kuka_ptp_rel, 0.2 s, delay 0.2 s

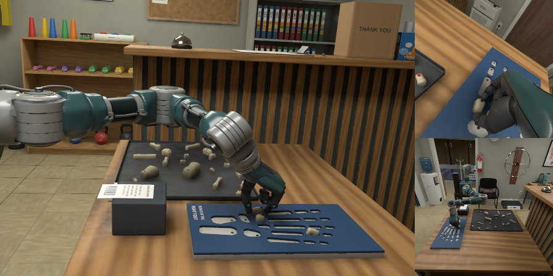R joints 90 48 91 115 -52 -92 -74, 37 -642 33, 20 5 -98, 9 -100 -3, 17, tips 15 25 124, 15 69 125, 6 44 66, -10 41 59, -22 40 53. Torso joints 508. Base. Camera -770 -388 413, 96 -15 -26, -14 -99 6

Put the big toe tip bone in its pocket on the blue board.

PTP_REL {A1 0.10, A2 0.00, A3 -0.81, A4 -0.13, A5 -0.34, A6 -0.43, A7 0.49}
GRIP(20.1)
SET_middle({middle_x 0.0, middle_y 0.3, middle_z 3.3})
SET_ring({ring_x 0.0, ring_y -0.5, ring_z 1.5})
SET_little({little_x 0.5, little_y -0.7, little_z 1.1})
